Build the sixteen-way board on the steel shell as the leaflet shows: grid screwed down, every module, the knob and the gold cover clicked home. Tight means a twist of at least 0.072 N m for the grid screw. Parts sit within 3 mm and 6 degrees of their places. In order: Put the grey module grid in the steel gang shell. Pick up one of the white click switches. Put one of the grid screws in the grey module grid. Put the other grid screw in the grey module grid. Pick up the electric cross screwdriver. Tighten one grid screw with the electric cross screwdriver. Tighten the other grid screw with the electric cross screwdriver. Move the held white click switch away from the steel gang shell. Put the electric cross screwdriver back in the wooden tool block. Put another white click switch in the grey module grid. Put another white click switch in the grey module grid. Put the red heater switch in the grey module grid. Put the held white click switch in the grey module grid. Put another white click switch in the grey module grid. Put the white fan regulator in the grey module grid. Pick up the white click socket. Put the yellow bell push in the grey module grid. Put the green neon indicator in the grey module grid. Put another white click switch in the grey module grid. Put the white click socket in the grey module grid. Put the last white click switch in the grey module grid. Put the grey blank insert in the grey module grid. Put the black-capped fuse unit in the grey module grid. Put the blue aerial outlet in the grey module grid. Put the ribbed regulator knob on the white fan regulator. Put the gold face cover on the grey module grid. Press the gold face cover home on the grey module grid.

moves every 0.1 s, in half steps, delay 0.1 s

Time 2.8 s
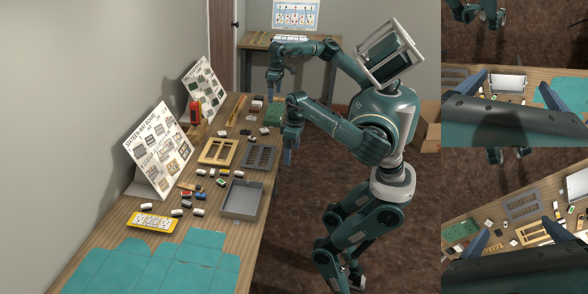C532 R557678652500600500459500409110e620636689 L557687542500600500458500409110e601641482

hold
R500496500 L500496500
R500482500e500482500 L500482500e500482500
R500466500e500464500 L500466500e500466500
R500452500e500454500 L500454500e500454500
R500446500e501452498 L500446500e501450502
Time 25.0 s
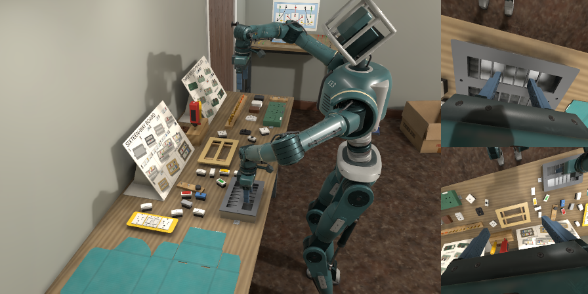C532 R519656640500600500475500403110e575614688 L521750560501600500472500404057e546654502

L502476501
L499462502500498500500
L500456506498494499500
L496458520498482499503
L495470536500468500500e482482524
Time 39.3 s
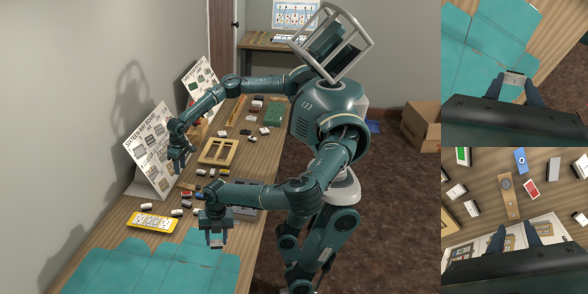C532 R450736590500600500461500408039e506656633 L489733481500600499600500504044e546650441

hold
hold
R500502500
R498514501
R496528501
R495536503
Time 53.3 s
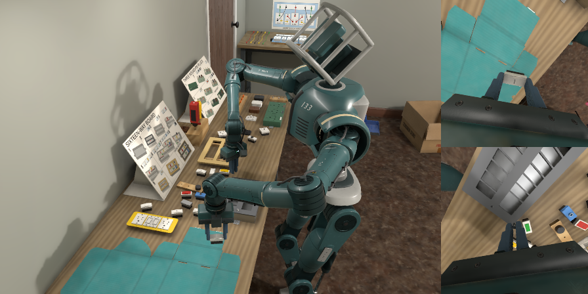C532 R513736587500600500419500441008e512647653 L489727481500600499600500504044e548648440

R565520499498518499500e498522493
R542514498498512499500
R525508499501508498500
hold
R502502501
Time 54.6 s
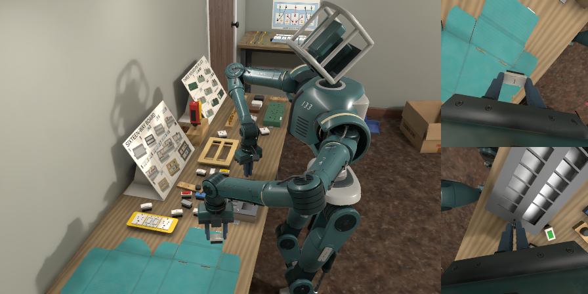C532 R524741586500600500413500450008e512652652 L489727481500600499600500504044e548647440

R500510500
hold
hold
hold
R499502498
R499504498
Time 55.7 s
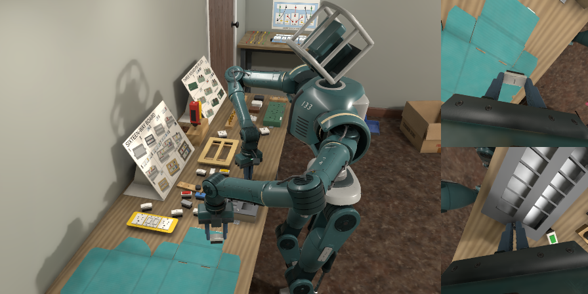C532 R524744586499600499413498450008e512654652 L489727481500600499600500504044e548647440

hold
hold
R500500500
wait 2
R499502502
hold
R501504502
R502504501
hold
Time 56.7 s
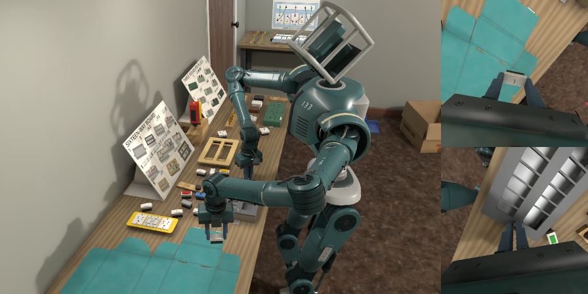C532 R524744586499600498413498450008e512654652 L489727481500600499600500504044e548647440

R502502499
R501502498
hold
R499504498
hold
R496502499
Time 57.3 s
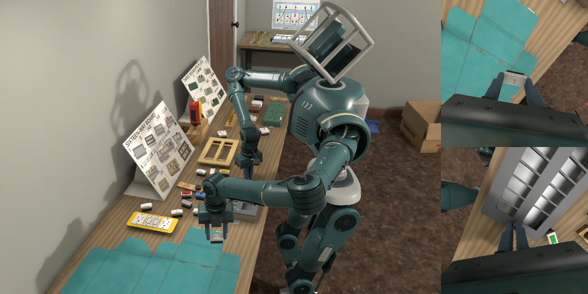C532 R524744586499600499413499450008e511654651 L489727481500600499600500504044e548647440

R496502501
hold
R499502504
hold
hold
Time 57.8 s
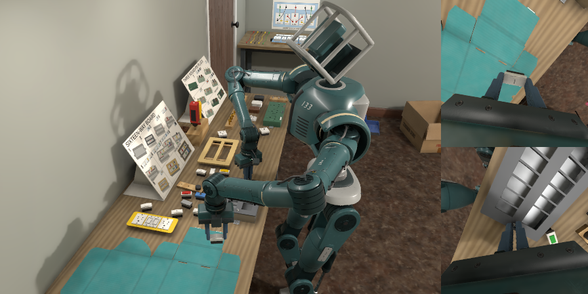C532 R523744586499600498413498450008e512654652 L489727481500600499600500504044e548647440

R503502503
R506504502
hold
R500502500
hold
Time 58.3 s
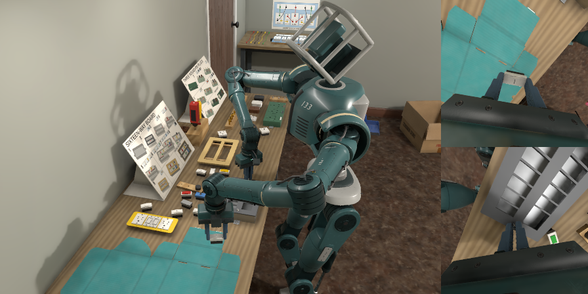C532 R524745586499600499413498450008e512655652 L489727481500600499600500504044e548647440

R500502500
R500504500
hold
R500502500
R500504500
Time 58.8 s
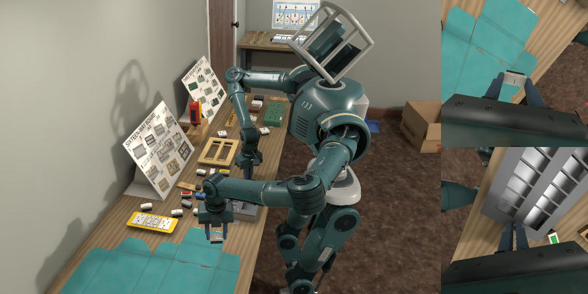C532 R524745586499600499413498450008e512655652 L489727481500600499600500504044e548647440

hold
R500502500
R500502500
R500504500498500501500
hold
R500506500
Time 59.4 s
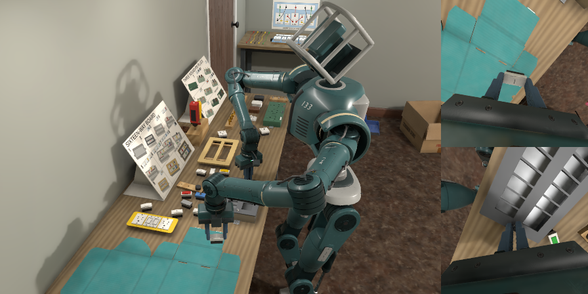C532 R524746586498600498413498450008e512656652 L489727481500600499600500504044e548647440

R500504500
hold
hold
R500502500
R500500500
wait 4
R500500500500500500510
hold
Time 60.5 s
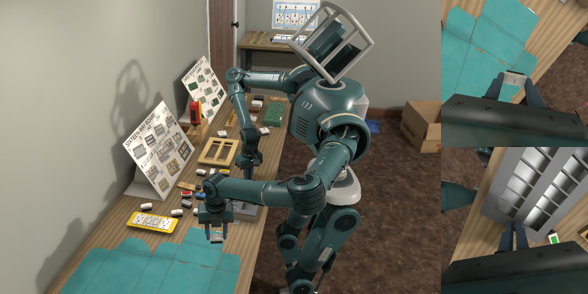C532 R524746586498600498413497450012e512656652 L489727481500600499600500504044e548647440

hold
hold
hold
R500490500
R500472500
R496450505500502500500
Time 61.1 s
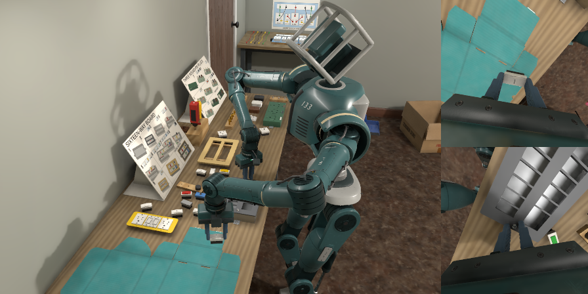C532 R524743586498600498413497450018e512654653 L489727481500600499600500504044e548647440

R490434514500504500540
R478420531500510500540
R468408551501514498536
R462404564501518498500e560438579
R458400571501520498500e569444575
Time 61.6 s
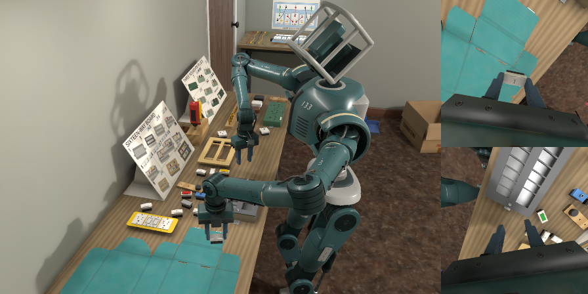C532 R518724595498600498410498457047e518643663 L489727481500600499600500504044e548647440

R455398572501520498500
R453398573500520500500
R452408577502520499500
R447424584502520499500
R442448593502520499500
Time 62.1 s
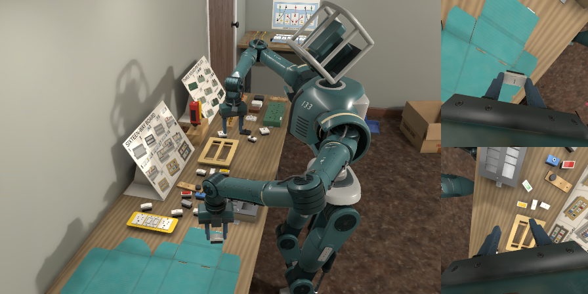C532 R505696617499600498403498477060e541633683 L489727481500600499600500504044e548647440

R437472604502522499500e545510530
R433490609501522498500e535514523
R430498615502520501500e524512516
R429502616502520501500
R427502616502520501500
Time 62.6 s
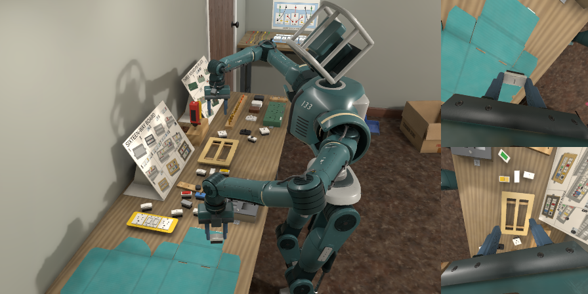C532 R488692646499600498400499496060e549636689 L489727481500600499600500504044e548647440

R429504616502520499500
R429502616504520499500
R430502613504520501500
R431502609504520501500e461492476
R439502597502518501500
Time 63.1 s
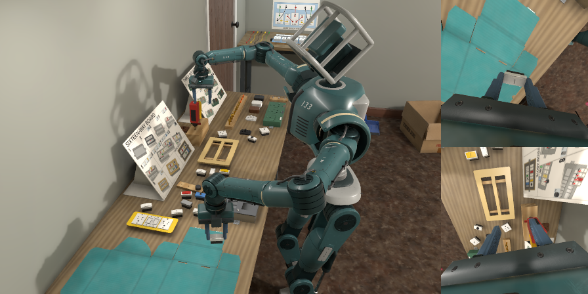C532 R470693676500600499401501514060e543637686 L489727481500600499600500504044e548647440

R448500581502514501500
R464502556504510501500
R477502533504506501500
R489502515
R494502505
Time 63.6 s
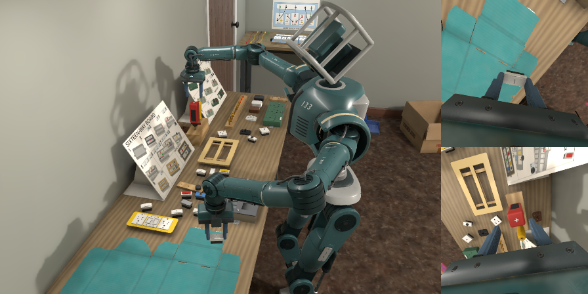C532 R461693689501600499402501522060e536637681 L489727481500600499600500504044e548647440

hold
hold
hold
R499518502500502500500
R499538504
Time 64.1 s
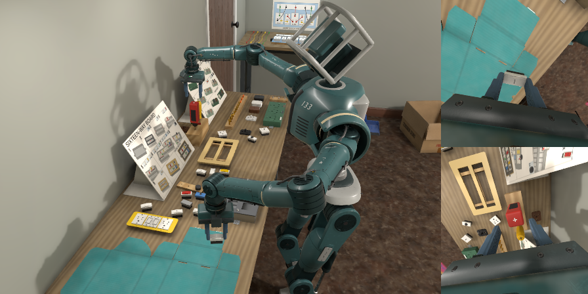C532 R461693689500600500402500522060e535637681 L489727481500600499600500504044e548647440

R499552504
R498558501
R500562500
R500562500
R500558500
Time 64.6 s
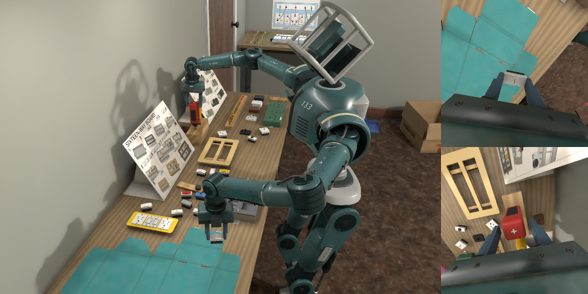C532 R461710689500600500403500523060e534644681 L489727481500600499600500504044e548647440

R500550500
R500536500
R500522500
R500510500
hold
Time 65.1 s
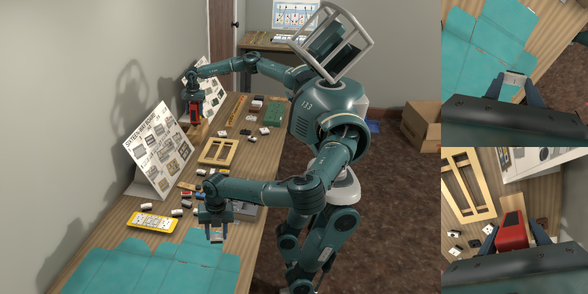C532 R461718689500600500403500523060e533647680 L489727481500600499600500504044e548647440

hold
R500500500502500501467
hold
hold
hold
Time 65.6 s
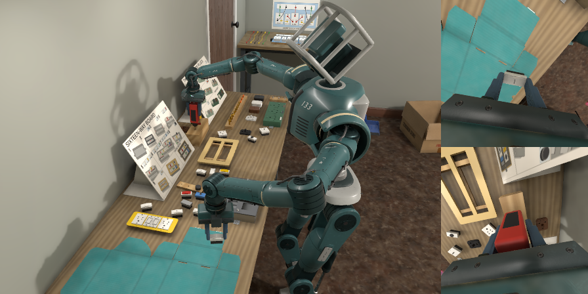C532 R461718689500600501403500523042e533647680 L489727481500600499600500504044e548647440

hold
hold
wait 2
R500480500
R500456500
R500436500e506470502
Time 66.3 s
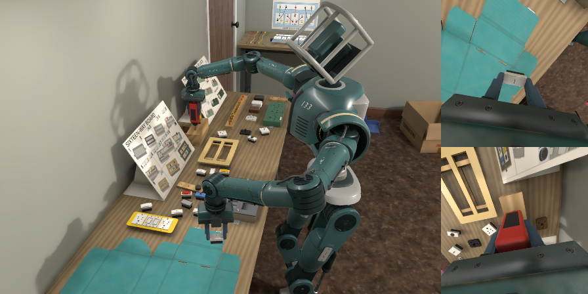C532 R461714690500600501403500523042e534646681 L489727481500600499600500504044e548647440

R501424498
R501420498498500499500
R501422496
R509434484
R519450464
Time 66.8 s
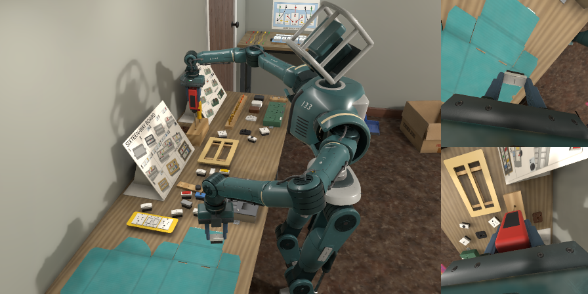C532 R461695688500600500403500523042e536638681 L489727481500600499600500504044e548647440

R538472436
R551490413500502500500
R560500399
R564506392e532496518
R567508391
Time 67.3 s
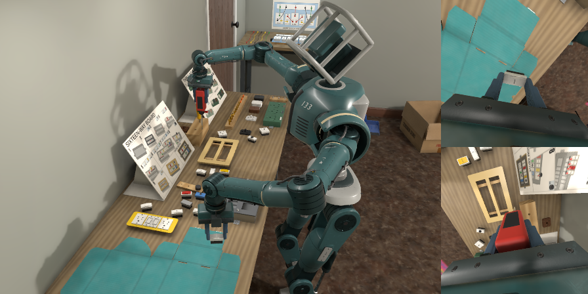C532 R475693666499600501403499524042e546636688 L489727481500600499600500504044e548647440

R567508391
R567508391498502499500
R565508388
R565508390e485486489
R565508388e474480482
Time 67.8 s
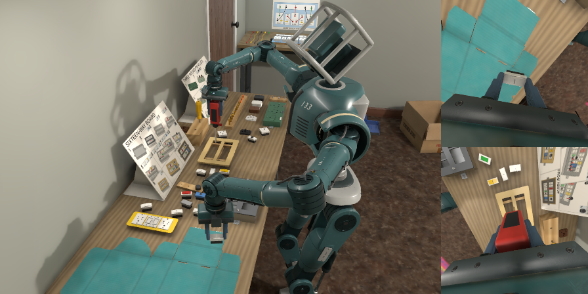C532 R492695637499600501403499524042e547635688 L489727481500600499600500504044e548647440

R565508388e463478472
R565508388e453476463
R565506388e445474454
R565506388499502498500e438474444
R564508394e435472430
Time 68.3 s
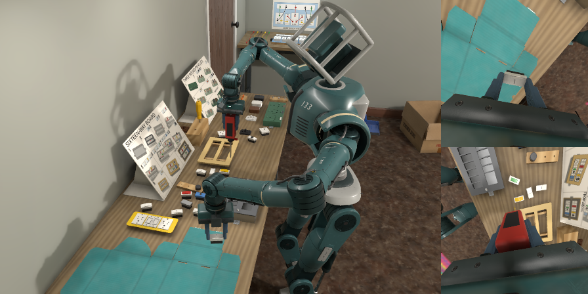C532 R509697608499600501403499525042e534629677 L489727481500600499600500504044e548647440

R560508399e438474423
R551506415e449476428
R539504432
R526502456
R514500473
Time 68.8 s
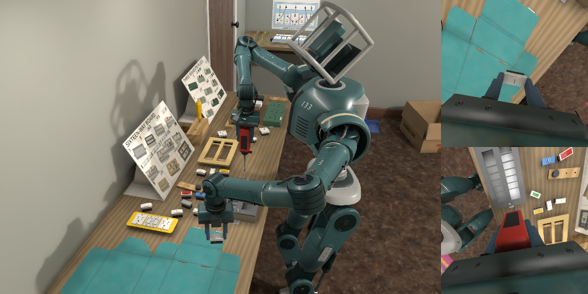C532 R521699589500600501403500525042e522624662 L489727481500600499600500504044e548647440

R506500487
hold
hold
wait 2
R508500500
R515504500502500501500
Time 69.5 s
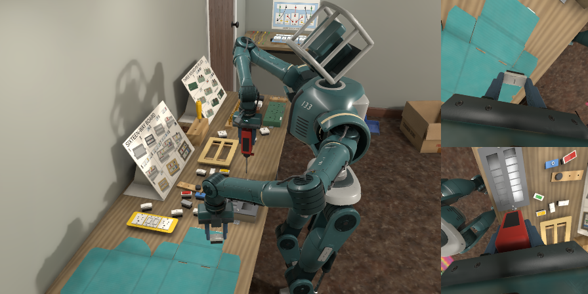C532 R522699587500600500403500525042e520623658 L489727481500600499600500504044e548647440

R510510501
R504516499
R500522500
R500524500
R500526500
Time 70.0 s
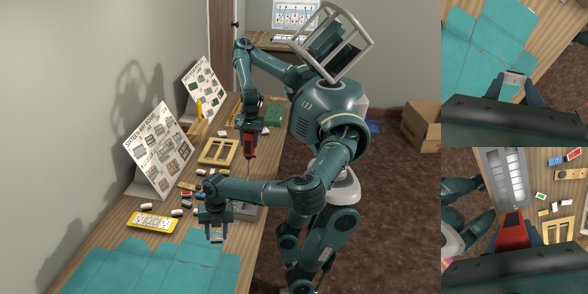C532 R524703587500600501403500525042e519625657 L489727481500600499600500504044e548647440

R502524501
R500516500
R500510500
hold
hold
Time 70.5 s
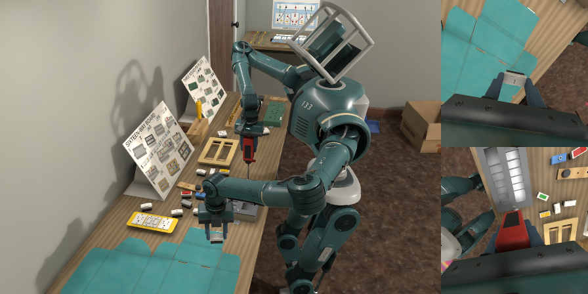C532 R524707587500600501403500525042e517627656 L490726481500600499600500504044e548647440

hold
R500508500499502502500
hold
hold
hold
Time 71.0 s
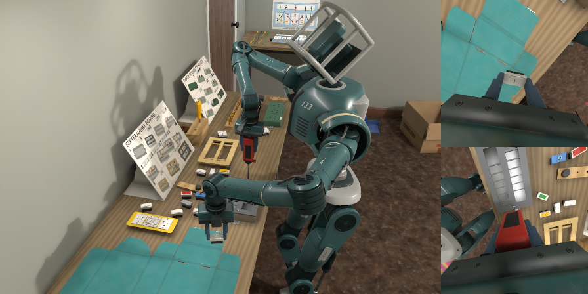C532 R524708587500600501403500526042e517627656 L490727481500600499600500504044e548647440

hold
hold
R498506501500502500500
R498508501
R499508502499502502500
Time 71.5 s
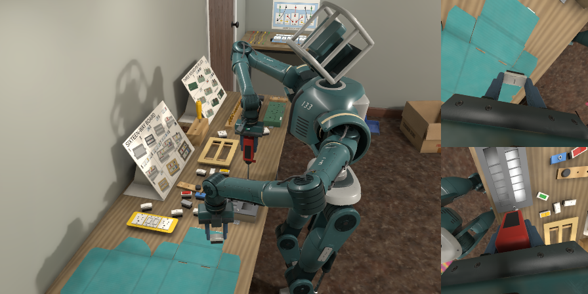C532 R524708587500600501404500526042e517628656 L489727481500600499600500504044e548647440

hold
R498508501499502502500
hold
hold
R499506502499502502500
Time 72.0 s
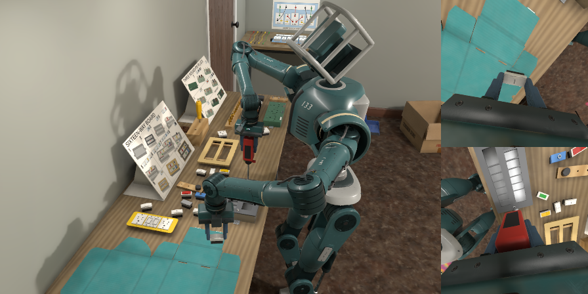C532 R524708587500600501404500528042e517628656 L489727481500600499600500504044e548647440

hold
R498508501
R498508501500502500500
hold
hold
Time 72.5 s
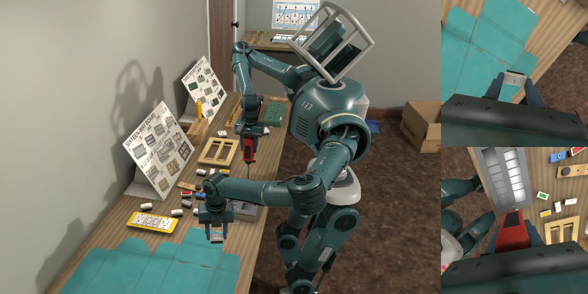C532 R524708587500600501404500529042e517628656 L489727481500600499600500504044e548647440

R500506500499502502500
R500508500
hold
hold
hold
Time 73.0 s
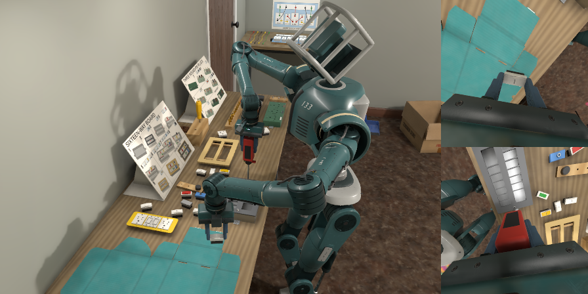C532 R524708587500600501405500530042e517628656 L489727481500600499600500504044e548647440

R498506501500502500500
R498508501
R498508501499502502500
R499506502499502502500
hold
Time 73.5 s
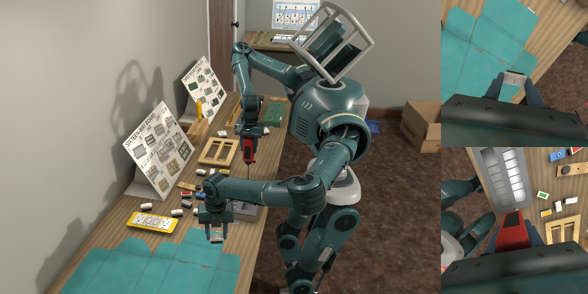C532 R524708587500600501405500530042e517628656 L489727481500600499600500504044e548647440

hold
R498508501499504502500
hold
hold
hold
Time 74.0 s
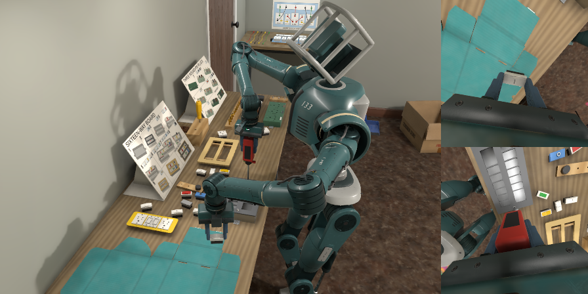C532 R524708587500600501405500531042e517628656 L489727481500600499600500504044e548647440

R500498500500500500500
hold
hold
hold
hold
R500478500
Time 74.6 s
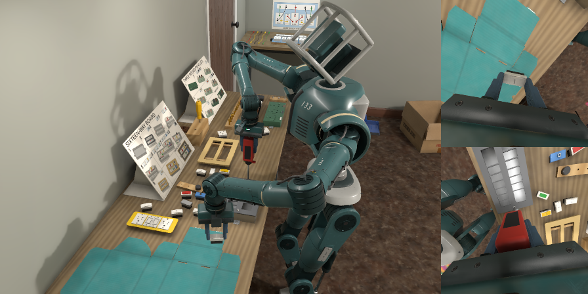C532 R524708587500600501404500529042e517628656 L489727481500600499600500504044e548647440

R498460499500504500500
R498438493
R497420482
R508520502500500500500
hold
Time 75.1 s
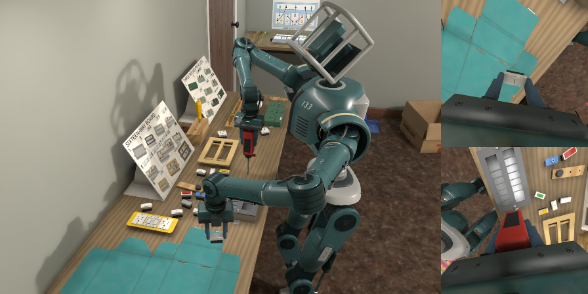C532 R524703585499600501405499531042e518626657 L490726481499600499600501504044e548647440

R503536511
hold
hold
R494500479
R487500461
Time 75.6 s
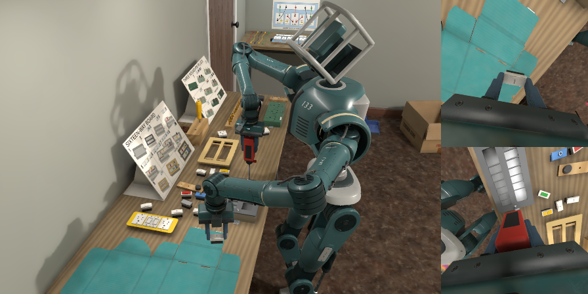C532 R524708586502600502405501531042e517629655 L489726481500600499600500504044e548647440

R484500443
R482500430489500507500e482496455
R479498425e487500454
R478496427e489502467
R484500441491500503500
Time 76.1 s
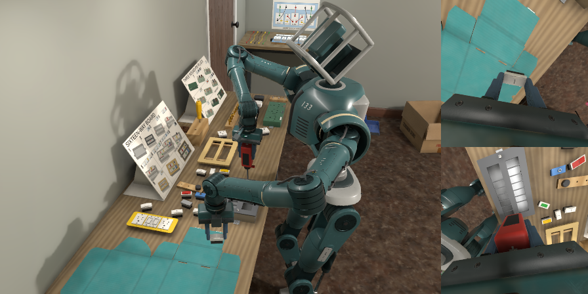C532 R520708571500600502405500530042e511628640 L489727481500600499600500504044e548648440

R488500444
R488500444
R488500442
R488498444499500502500
R487498446
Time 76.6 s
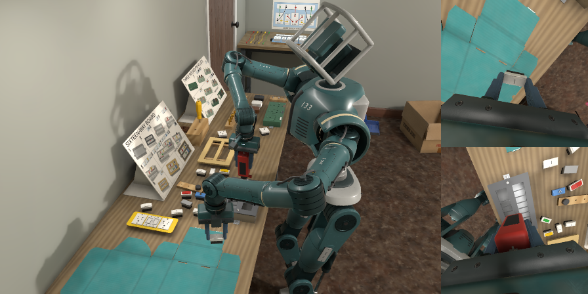C532 R517708558500600501405499530042e508630629 L489727481500600499600500504044e548648440

R485498445
R486498443501500502500
R487498446
R487500446
R490500457
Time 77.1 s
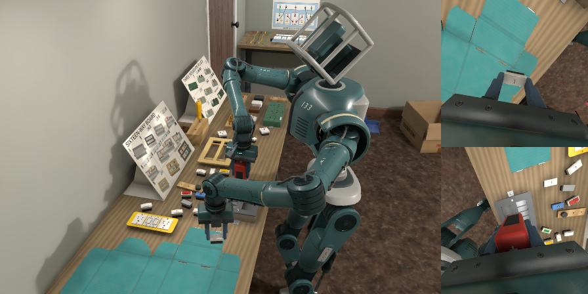C532 R513708543498600502405498530042e507632615 L489727481500600499600500504044e548648440

R492500470
R496500486
hold
R500498500
R500496500
hold
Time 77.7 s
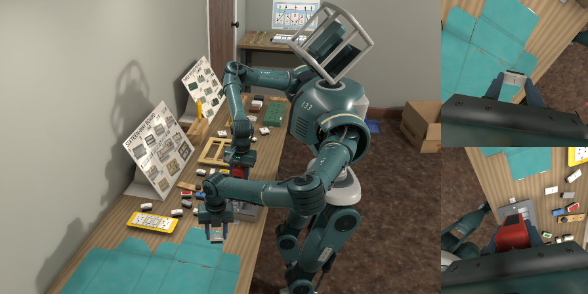C532 R512709538498600502405498530042e508633608 L489727481500600499600500504044e548648440

hold
hold
R500482500
R500466500
R501458498498498501500
R500462500496498501500
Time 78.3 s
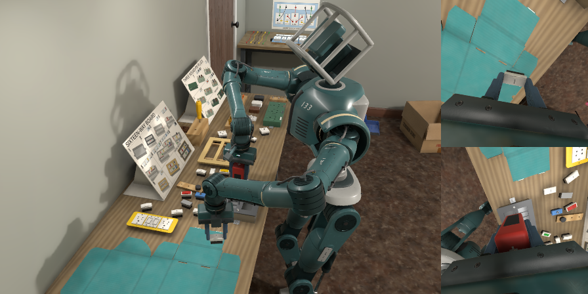C532 R512704538498600501405498530042e508631610 L489727481500600499600500504044e548648440

R494472500491500502500
R489486501486500504500
R490494499486500504500
R492498500489500503500
R494498498493500502500e500496513
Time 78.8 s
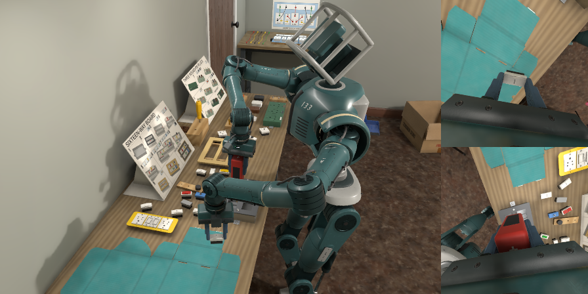C532 R510700537495600491405498530042e508629616 L489727481500600499600500504044e548648440

R496498499496500501500e502492509
hold
hold
hold
R511502499
R520504496
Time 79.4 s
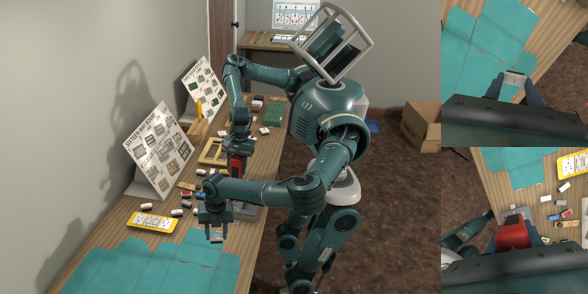C532 R509700537494599488405498530042e508629616 L489727481500600499600500504044e548648440

R516506496
R505508497
R500516500
R499522502
R500524500
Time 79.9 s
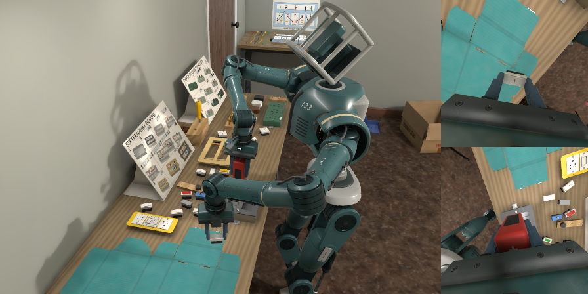C532 R512702537494599489405498530042e508630615 L489727481500600499600500504044e548648440

R500524500499500502500
R500518500
R500510500
hold
hold
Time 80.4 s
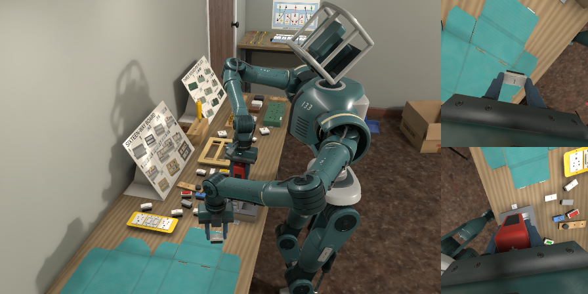C532 R512707537494599489405497530042e507632614 L489726481500600499600500504044e548648440

hold
R500508500499502498500
R500508500497502497500
R502510499497502497500
R502510499497502497500
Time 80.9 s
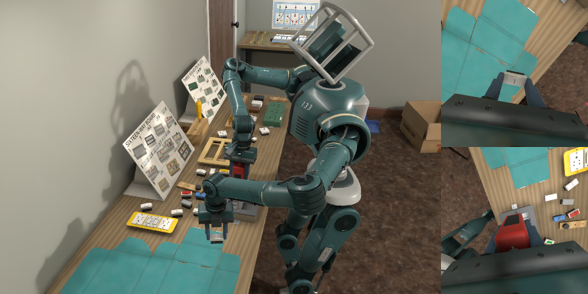C532 R511707537495599488405498531042e507632615 L489727481500600499600500504044e548648440

hold
hold
hold
hold
R503508497497502497500
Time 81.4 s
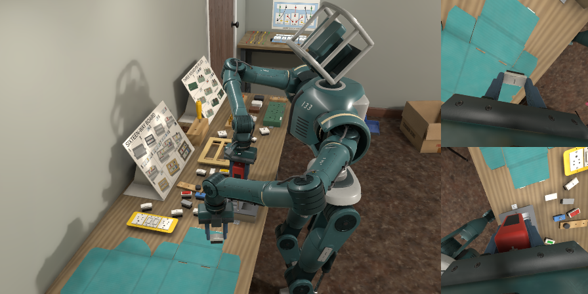C532 R511707537495599488405498532042e507632615 L489727481500600499600500504044e548648440

R503510497
hold
hold
hold
hold
